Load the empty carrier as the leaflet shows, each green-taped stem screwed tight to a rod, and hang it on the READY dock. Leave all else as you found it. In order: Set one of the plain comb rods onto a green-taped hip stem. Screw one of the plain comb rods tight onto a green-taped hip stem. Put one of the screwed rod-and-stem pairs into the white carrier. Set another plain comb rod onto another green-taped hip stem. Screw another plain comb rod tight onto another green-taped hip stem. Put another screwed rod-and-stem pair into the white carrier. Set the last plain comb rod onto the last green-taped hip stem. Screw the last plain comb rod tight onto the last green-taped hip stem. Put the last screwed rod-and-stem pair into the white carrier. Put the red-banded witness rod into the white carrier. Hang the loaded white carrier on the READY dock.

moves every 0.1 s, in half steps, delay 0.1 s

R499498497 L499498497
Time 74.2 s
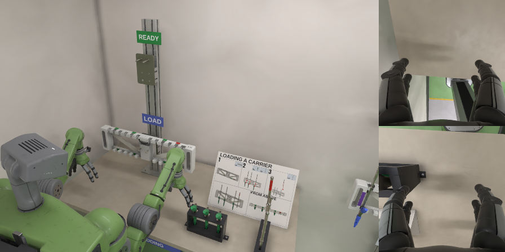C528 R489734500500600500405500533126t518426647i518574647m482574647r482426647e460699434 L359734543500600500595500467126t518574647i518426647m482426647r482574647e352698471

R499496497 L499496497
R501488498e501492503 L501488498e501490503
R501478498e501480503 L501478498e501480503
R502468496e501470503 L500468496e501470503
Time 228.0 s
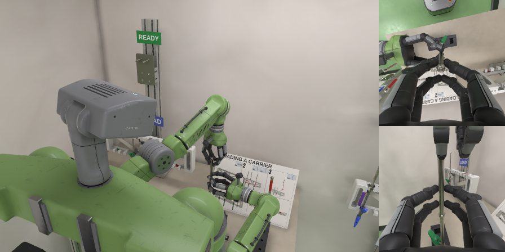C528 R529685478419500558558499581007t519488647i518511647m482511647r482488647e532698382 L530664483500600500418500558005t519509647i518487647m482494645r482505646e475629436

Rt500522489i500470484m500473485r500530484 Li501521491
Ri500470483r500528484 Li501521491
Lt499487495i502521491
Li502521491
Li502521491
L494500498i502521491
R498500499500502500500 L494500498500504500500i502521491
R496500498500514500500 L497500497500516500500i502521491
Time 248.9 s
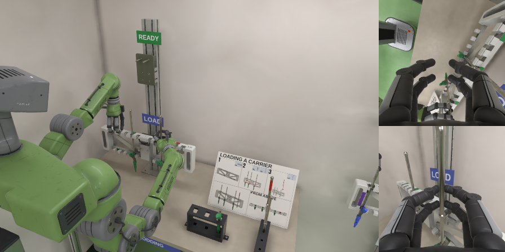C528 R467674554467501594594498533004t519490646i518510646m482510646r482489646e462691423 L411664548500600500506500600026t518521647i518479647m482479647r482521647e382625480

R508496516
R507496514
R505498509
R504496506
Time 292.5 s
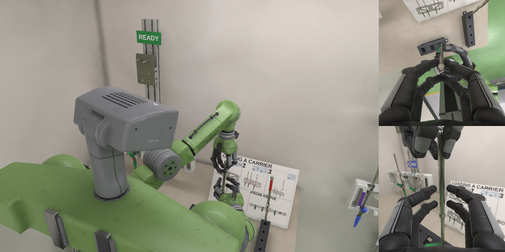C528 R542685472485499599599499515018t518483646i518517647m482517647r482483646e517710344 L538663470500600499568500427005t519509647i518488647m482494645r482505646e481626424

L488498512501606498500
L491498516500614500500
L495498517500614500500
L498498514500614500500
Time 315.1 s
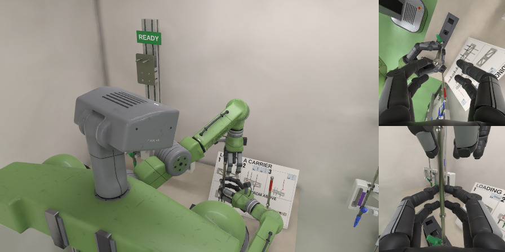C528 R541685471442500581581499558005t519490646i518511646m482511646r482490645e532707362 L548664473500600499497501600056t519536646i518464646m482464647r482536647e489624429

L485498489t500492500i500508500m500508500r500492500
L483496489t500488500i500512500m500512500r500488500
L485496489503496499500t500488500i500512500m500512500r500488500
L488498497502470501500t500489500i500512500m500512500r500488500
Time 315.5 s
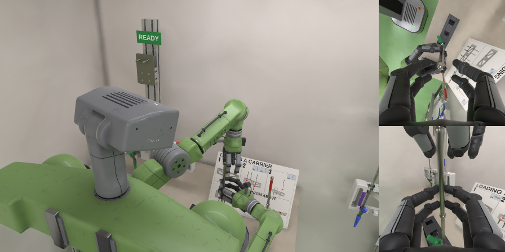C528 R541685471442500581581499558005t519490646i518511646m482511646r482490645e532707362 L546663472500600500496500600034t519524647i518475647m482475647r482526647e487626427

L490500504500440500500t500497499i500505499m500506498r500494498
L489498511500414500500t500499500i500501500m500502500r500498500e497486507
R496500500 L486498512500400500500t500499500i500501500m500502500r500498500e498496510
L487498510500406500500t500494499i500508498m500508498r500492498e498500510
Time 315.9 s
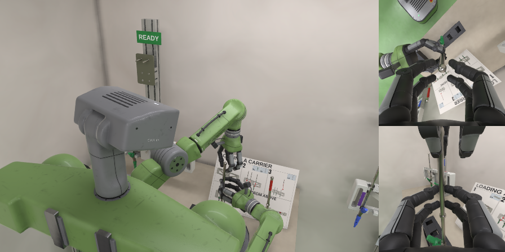C528 R541685471442500581581499558005t519490646i518511646m482511646r482490645e532706362 L544663474500600500443500582024t519520646i518480646m482480646r482520647e486624428

L487498505500424500500t500499500i500501500m500502500r500498500e497504507
L490498502501456498500t500498499i500503499m500503499r500497499
Lt500501501i500498501m500497501r500502501
L494498498500498500500m500498501
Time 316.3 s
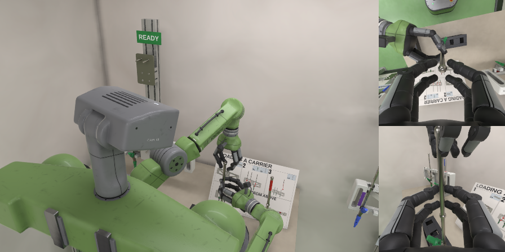C528 R541685471442500581581499558005t519490646i518511646m482511646r482490645e532706362 L543663475500600501417500556017t519517646i518483646m482484646r482516646e486624428

Lr500502501
hold
L496500498t500497500i500502500m500502500r500498500
Lt500495500i500504500m500505500r500495500
L496498500t500495500
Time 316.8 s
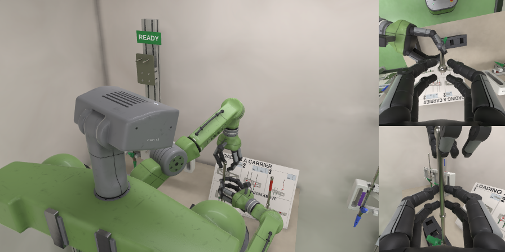C528 R541685471442500581581499558005t519490646i518511646m482511646r482490645e532706362 L543663475500600500417500556017t519516647i518483646m482483647r482516646e486624429

Lt500495500i500504500m500505500r500495500
Lt499500500i500504500m500505500r500495500
Rt499512495i501482492m501480490r501516493 Li500504500m500505500r500495500
Rt499509496i501486494m501485493r501512495 Lt500501499i500504500m500505500r500495500
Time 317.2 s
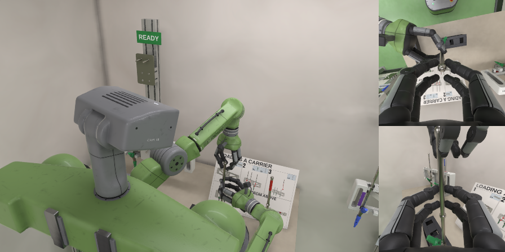C528 R541685471442500581581499558004t519490646i518511646m482511646r482490645e532706362 L543663475500600500417500556010t518513647i518487646m482489647r482510647e486624429

Rt500503499i500495498m500495498r500504499 Li500499500m500505500r500495500
Rt501500500i500501500m500501500r500499500 L494500498t500497499i500503499m500503499r500497499
Rt501499500i500501500m500501500r500499500 Lt500492498i500509496m500508496r500492496
Rt500498500i500502500m500501500r500498500 Lt500488495i500516493m500514492r500487492
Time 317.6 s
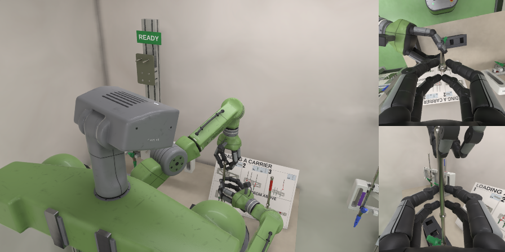C528 R541685471442500581581499558006t519489646i518512646m482512646r482489646e532706362 L543663475500600500417500556010t518513646i518488647m482493647r482507647e486624429

Rt500497500i500502500m500502500r500498500 Lt500489495i500517492m500515492r500486492
Rt500494500i500506500m500506500r500494500 Lr500486493
Rt500492500i500508500m500508500r500492500 Lt500490496i500517492
Rr500493501 Li500517493
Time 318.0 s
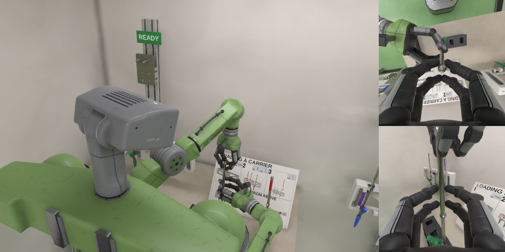C528 R541686472442500581581500558013t519485646i518514646m482515647r482486646e532706362 L543663475500600500417500556006t518511646i518489646m482495645r482506645e486624429

Rr500495501
hold
hold
L496498498498502499500
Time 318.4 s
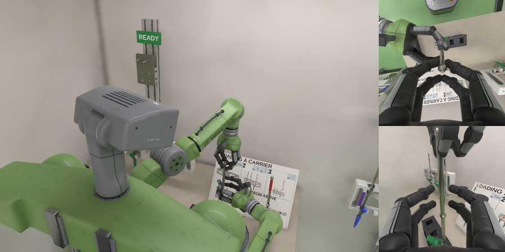C528 R541686471442500581581499558026t519479646i518521646m482521647r482479647e532706362 L543663475500600500417500556006t518511646i518489646m482495645r482506645e486624429

R498498499 L499498497498518499500
R503498499 L503498497500536500500
R503500497 L504498495500546500500
R503500497 L504498495500544500500
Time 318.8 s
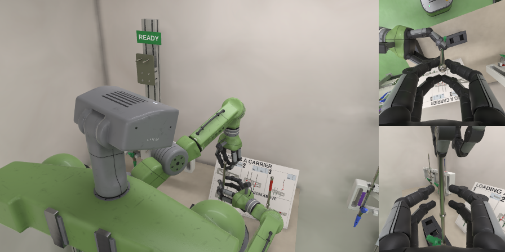C528 R542686471442500581581499558026t519479646i518521646m482521647r482479647e532706362 L545663475500600499432500573006t518511646i518490646m482495645r482506645e487624429

L499498497501528498500
hold
L494498498500502500500
hold
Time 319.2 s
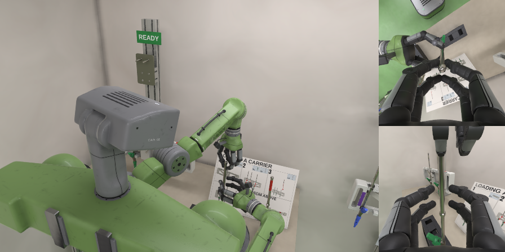C528 R542686471442500581581499558026t519479646i518521646m482521647r482479647e532706362 L546663475500600500441500581005t519511646i518490646m482495645r482506645e488625429

hold
R498498499t499502500i500498500m500497500r500503500
Rt499504500i500496500m500495500r500505500
R498498499
Rt500504500i500496500m500495500r500505500 L493498497
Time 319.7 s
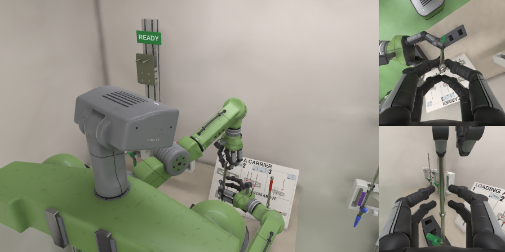C528 R543686472442500581581499558021t518482646i518519646m482518647r482482647e532706362 L546663475500600500441500581005t519511646i518490646m482495645r482506645e488625429

Rt500504500i500496500m500495500r500505500
Rt500504500i500496500m500495500r500505500
Rt500504500i500496500m500495500r500505500
R496498498500508500500t500504501i500496501m500495500r500505500 L495498496500508500500
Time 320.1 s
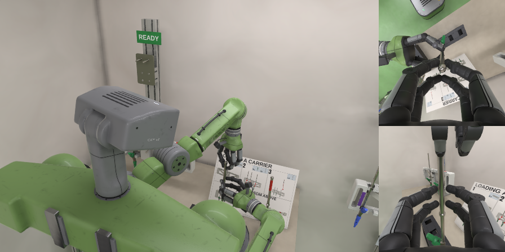C528 R543686472442500581581500558013t518486646i518515646m482514647r482487647e532706362 L546663475500600500441500581005t519511646i518490646m482495645r482506645e488625429

R494498498500520500500t500504501i500496501m500499500r500500499 L496498494500520500500
R491498496500528500500t500499500i500495500r500500499 L495498491500530500500
R491498496500532500500t500505498i500495498m500493498r500507498 L495498491501532498500
R491498496500534500500t500513494i500484492m500481492r500518493 L497498492501532498500e501504498
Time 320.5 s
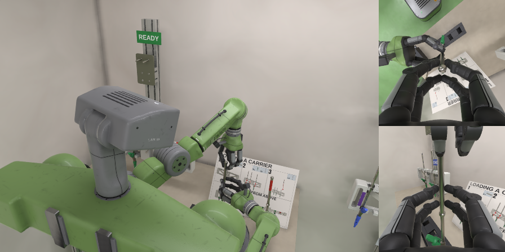C528 R543686471455501589589500545008t518487647i518512647m482512647r482487647e526709355 L546663475500600500454500589005t519511646i518490646m482495645r482506645e488626429

R490498498500534500500t500520490i500475486m500472485r500528486e463512459 L496500494500534500500
R492498499503532499500t500521489i500472484m500470483r500530484 L496500494500534500500e503494499
R493500497503532499500m500470482 L496498494500532500500
R493500497500534500500i500471483m500469482 L499498493500532500500t500491496i501513494m500512495r500488495
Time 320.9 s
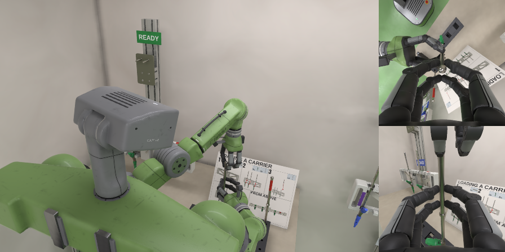C528 R542686472477500597597499523004t518490646i518511647m482511647r482490646e518710346 L546663474500600500477500597005t519511646i518490646m482495645r482506645e488625429

R493500497500534500500r500527485 L499498493500532500500t500495498i501508497m500507497r500493497
R493498497500526500500 L499498493501526498500t500496498i501507497m500505498r500495498
Li501507497e498500499
Lt499495498i501509496m500506497r500494497
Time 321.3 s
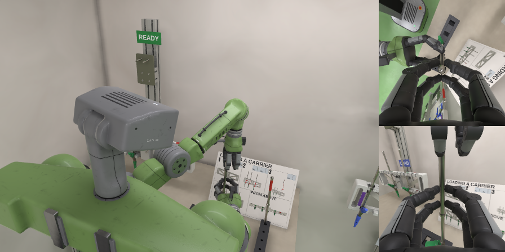C528 R542686471497501600600500503004t518491646i518511647m482511647r482491646e515710341 L547663473500600500497500600006t519511646i518489647m482494646r482506646e488626428

Lt499494498i501510496m500508497r500492497
Lt499493497i501512495m500510495r500490495
R496500498500492500500t500515493i500474486m500473485r500523489 L494498498500492500500t500491496i501514494m500512494r500488494
R498500499500478500500t500513494i500476487m500475487r500521490 L494498500500478500500t500490496i501516493m500514493r500486493
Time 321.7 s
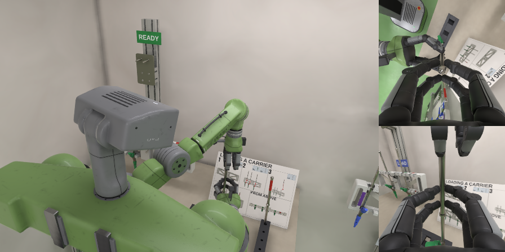C528 R542686471498501600600500502004t518491646i518511647m482511647r482491646e515709341 L547663473500600500497500600006t518511646i518489646m482494646r482506646e488625428

R500500500500468500500t500512495i500478489m500476488r500519492 L495498502500468500500i501516493r500486493
R502498501501464498500t500512495i500479489m500478489r500518492 L496498505500464500500i501515494m500512494r500487494
R502498501501462498500t500511495i500480490r500517492 L495498502500464500500t500495498i500507497m500506497r500494497
R502498501500464500500m500479489 L495498502500464500500t500500499i500499500m500501500r500500501
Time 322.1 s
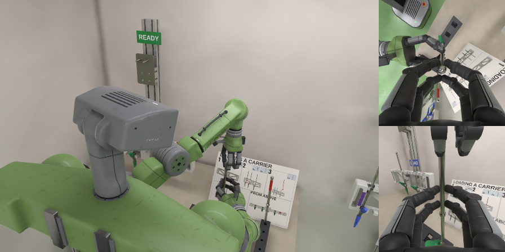C528 R542686471478501598598500522005t518491646i518512647m482511647r482490646e519710347 L546663473500600500477500597005t519511646i518490646m482494645r482506645e488623428

R501498498500472500500t500510496m500480490r500516493 L496500500500472500500t500501500m500499500r500501500
Ri500481491 L496498498500486500500t500501500i500498500m500499500r500502500
L496498498t500502500i500499500m500498500r500502499
L496498498t500503500i500498500m500497500r500503500
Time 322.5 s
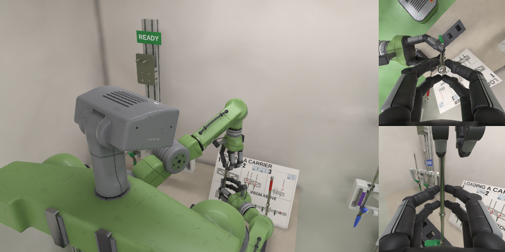C528 R543686471459500591591500541005t518490646i518512647m482511647r482490646e525709354 L547663474500600499459500591010t519513646i518487647m482493646r482508646e488621428

L496498498t500509500i500492500m500488500r500511500
Lt500507500m500488500r500511501
Lr500510501
hold
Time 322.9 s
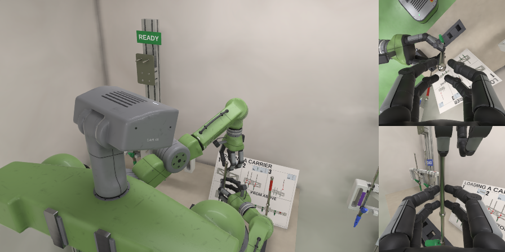C528 R542686471460500591591500540005t518490646i518512647m482511647r482490646e525709354 L547663474500600500459500591022t519520646i518482647m482484646r482515646e488621429

R498498499t500510496r500515494 Lm500498501
Lt500496500i500505500m500504501r500495500
L493496497r500495500
L491496496t500496500i500505500m500505500r500495500
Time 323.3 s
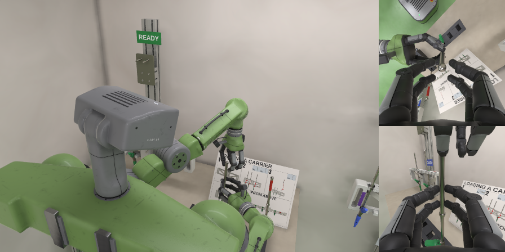C528 R543686471460500591591500540005t518490646i518511647m482511647r482490647e525709354 L547663474500600500459500591022t519519646i518481647m482481647r482518647e488621429

Lt500496501i500505500m500506500r500495500
Lt500496501i500505500m500506500r500495500
Lt500495500i500505500m500506500r500495500
Rt500505498i500490496m500490496r500508497 Lt500494500i500506500m500506500r500495500
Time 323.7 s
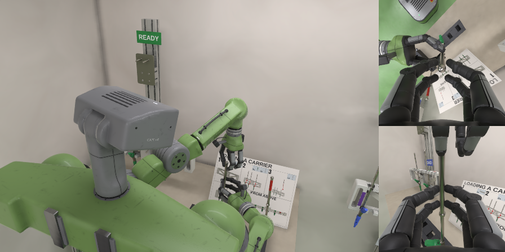C528 R543686471460500591591500540005t518490647i518511647m482511647r482489647e525709354 L547663474500600500459500591012t519515647i518486647m482487647r482513647e488621429

Rt500501500i500499500m500499500r500501500 L495500496t500494500i500501500m500506500r500495500
Rt500499500i500501500m500501500r500499500 Lt500499500m500506500r500495500
Rt500498500i500502500m500502500r500499500 Lt500496498i500504498m500502499r500498499
Rt500498499i500502499m500502499r500498499 L496500498501500498500t500493497i500511496m500507496r500493497
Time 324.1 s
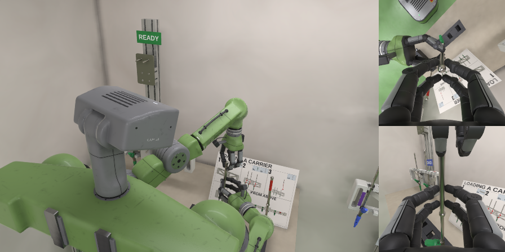C528 R543686471460500591591500540008t518489647i518513647m482512648r482488647e525709354 L547663474500600500459500591008t519511648i518487648m482493647r482508647e488621428

Rt500497500i500502500m500502500r500497500 Lt500488495i500517493m500513493r500487493
Rt500492500i500508500m500509500r500492500 Lt500486494i500520491m500516491r500484492
Rt500492500i500508500m500508500r500492500 Lm500515492
Ri500506500
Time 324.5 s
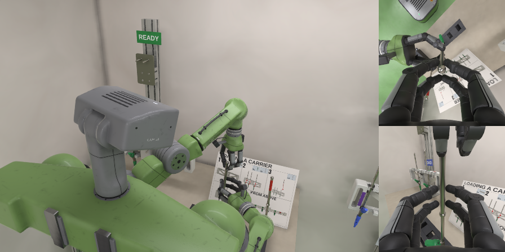C528 R543686471460500591591500540019t518483647i518518647m482518647r482483647e525709354 L547663474500600500459500591005t519510647i518489647m482495646r482506646e488622428

hold
hold
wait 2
Rm500500499
R494498498500506500500 L492498499500482500500
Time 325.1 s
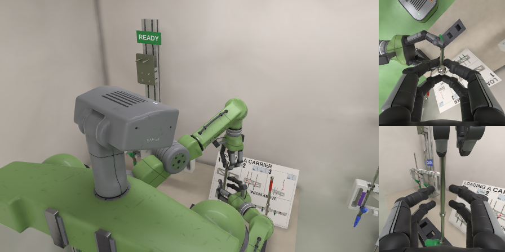C528 R543686471460500591591500540027t518479646i518522647m482522647r482479647e525709354 L547663474500600500459500591005t519510647i518489647m482495646r482506646e488622428

R491498496500520500500 L486498503500452500500e496506505
R485500494500532500500 L479498504500430500500e493512506
R483498495500536500500 L477498503500424500500e491512505
R487496495503530499500 L480498501500440500500e494510504
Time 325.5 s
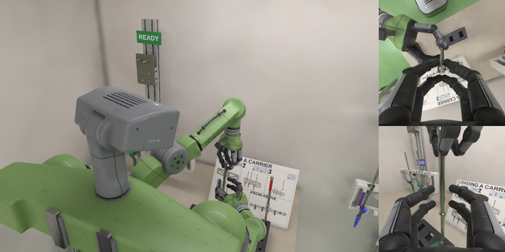C528 R541686471478501598598500522027t518479646i518522647m482522646r482479647e518710346 L544663476500600500424500565005t519510647i518489647m482495646r482506646e486623429

L487498499500470500500
R499500497500504500500
R500498500
hold
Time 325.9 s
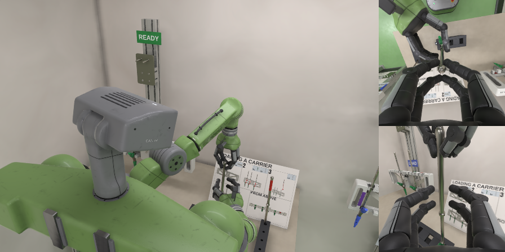C528 R541685471485500599599499515027t518479646i518522647m482522646r482479647e517710344 L543663476500600500416500554005t519510647i518489647m482495646r482506646e486624429

L497498497
hold
hold
hold
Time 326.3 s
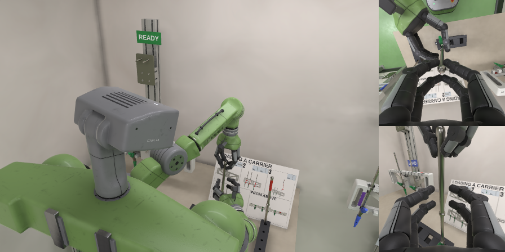C528 R541686471484500599599499516027t518479646i518522647m482522646r482479647e517710344 L543663476500600500416500554005t519510647i518489647m482495646r482506646e486624429

R497498501t500502500i500496499m500498500r500503500
Rt500505500i500494499m500496500r500505500
Ri500494500r500505500
Rt500505500i500496500m500496500r500505500
R496498498t500505500i500496500m500496500r500505500
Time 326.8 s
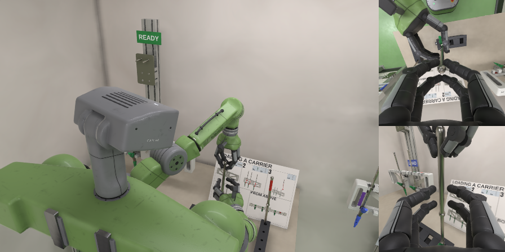C528 R541686471484500599599500516017t518483646i518517646m482519646r482483647e517710344 L543663476500600500416500554005t519510647i518489647m482495646r482506646e486624429

Rt500505500i500495500m500496500r500505500 Lt500490496i500514494m500511495r500489495
Rt500505500i500495500m500496500r500505500 Lt500497498i500505498m500504498r500496498
Rt500505500i500495500m500496500r500505500 Lt500501500i500499500m500499500r500501500
Rt500499500i500499500m500496501r500501500 Lt500501500i500499500m500499500r500501500
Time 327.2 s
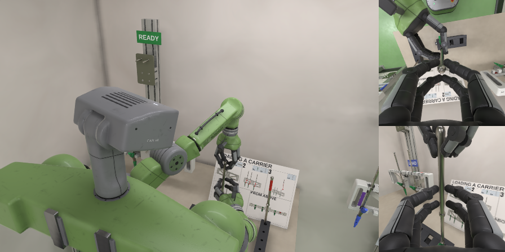C528 R541686471484500599599499516008t518488647i518513647m482514646r482488647e517710344 L543663476500600500416500554006t519511647i518488647m482495646r482507646e486624429

Ri500500499m500496500 Lt500502500i500498500m500498500r500502500
Rt500504499i500494498m500497499r500505498 Lt500502500i500498500m500498500r500502500
Rt500510497i500488496m500491496r500512495 Lt500506500i500495500m500493500r500506500
Rt500514495i500483493m500486493r500518492 Lt500510499i500490499m500487500r500512500
Rt500513494i500481491m500484492r500518491 Lm500486500r500513500
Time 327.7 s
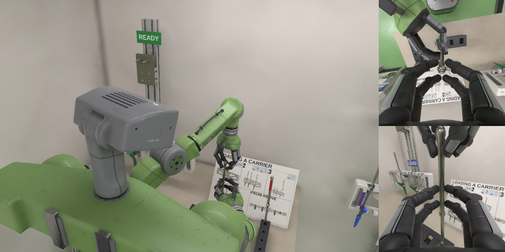C528 R541686471484500599599499516006t518490647i518512647m482512647r482489647e517710344 L543663476500600500416500554015t519516647i518484647m482490646r482511646e486624429

Rr500517492 Li500494500
Lt500502500
Ri500482492
hold
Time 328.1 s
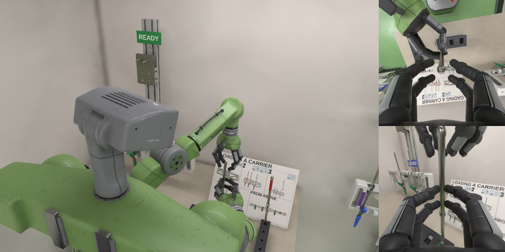C528 R541686471484500599599499516005t518490647i518512647m482511646r482490646e517710344 L543663476500600500416500554030t519523646i518477647m482477646r482523646e486624429

hold
L494500498500504500500t500502500i500498499m500498500r500502500
L498500495500526500500i500498499
L501498492501554498500i500498500
L505498489501578498500
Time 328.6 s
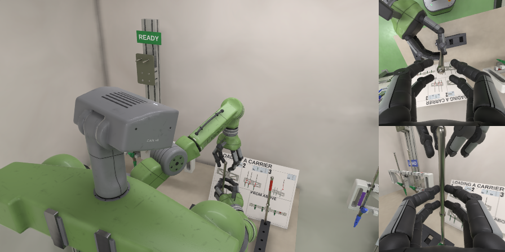C528 R541686471484500599599499516005t518490647i518512647m482511646r482490646e517710344 L543663475500600500424500565033t519525646i518475646m482476646r482524646e486624429

L504498484500594500500
L502498484500600500500e506504496
L501498483500600500500e502498494
L497498481500600500500
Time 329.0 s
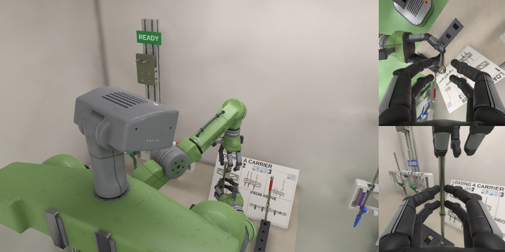C528 R541686471484500599599500516005t518490647i518512647m482511646r482490646e517710344 L545663473500600500491500600034t519525646i518474647m482476646r482525646e487626428

L494498482500600500500
L490500483500600500500
L487498484500600500500
L488500486500586500500
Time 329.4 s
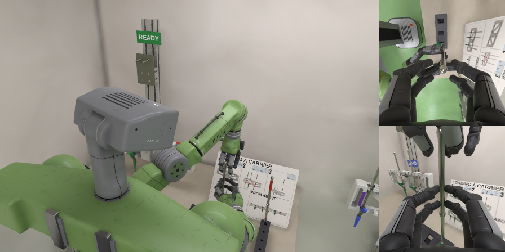C528 R541686471484500599599500516005t518490647i518512647m482511646r482490646e517710344 L544663469500600500561500580034t519525646i518474647m482476646r482525646e486629426

L488498493500568500500
L481500503500540500500
L473498517
L462498534
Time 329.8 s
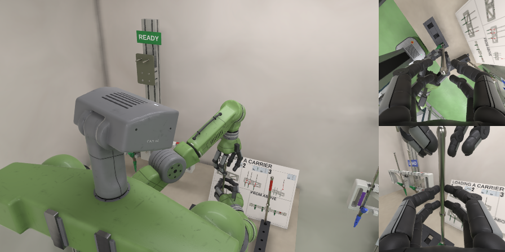C528 R541686471484500599599500516005t518490647i518512647m482511646r482490646e517710344 L542663469500600500583500556034t519525646i518474647m482476646r482525646e485629425

L452498547
Rm500486494r500516493 L449500550
L453500546
L462498534
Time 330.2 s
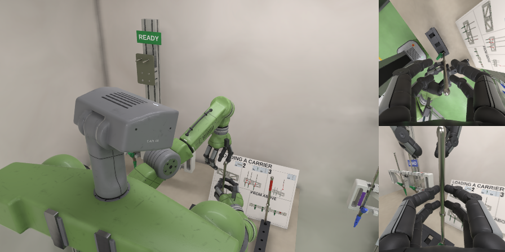C528 R541686471484500599599499516005t518490647i518512647m482512646r482490646e517710344 L533663479500600500583500556034t519525646i518474647m482476646r482525646e480629430

L474498522
L485498509
hold
hold
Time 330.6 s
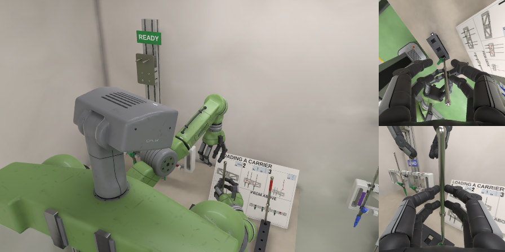C528 R541686471484500599599499516005t518490647i518512647m482512646r482490646e517710344 L529663484500600500583500556034t519525646i518474647m482476646r482525646e478629433

hold
Ri500481491
hold
Rt500514493i500478489m500483492r500518491
R496494498r500519491
R497490497i500477489
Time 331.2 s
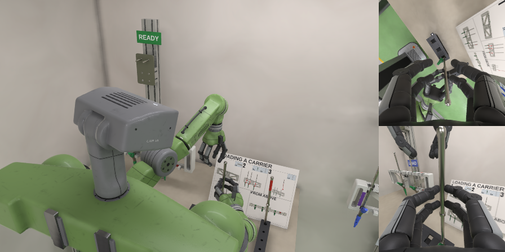C528 R541686471484500599599499516005t518490647i518512646m482511646r482490646e517710344 L529663484500600500583500556034t519525646i518474647m482476646r482525646e478629433

R496488494498500499500i500478489
R495490491496500498500
R494490493
R495490496
